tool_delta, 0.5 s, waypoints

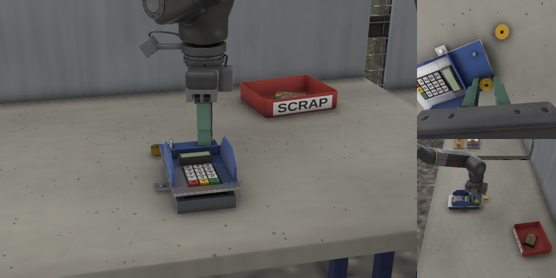R -10 335 841, 0 100 0, 7 0 100, 24. Base. Camera 390, -1 38 93, 100 1 0

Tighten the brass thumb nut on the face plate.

R500500501500500559476
